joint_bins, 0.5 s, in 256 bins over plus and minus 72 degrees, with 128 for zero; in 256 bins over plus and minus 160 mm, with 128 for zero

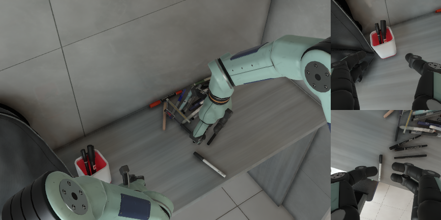R joints -28 40 -34 103 -6 43 60, 612 -205 123, 10 4 -99, 27 -96 -1, 32, tips 0 -31 159, 15 23 160, -15 23 160. L joints 1 43 17 134 57 -69 55, 623 138 105, 77 7 -63, -8 -98 -21, 104, tips 0 64 176, 15 -62 178, -15 -62 178. Torso joints 469. Camera 61 307 1105, 54 -35 -76, -54 -84 0

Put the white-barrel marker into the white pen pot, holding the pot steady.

131 146 131 121 132 127 134 30 128 134 127 128 124 126 128 124 126 133 146 128 126 120 86 176 175 128 128 128 128 128 128 128 128 128 129
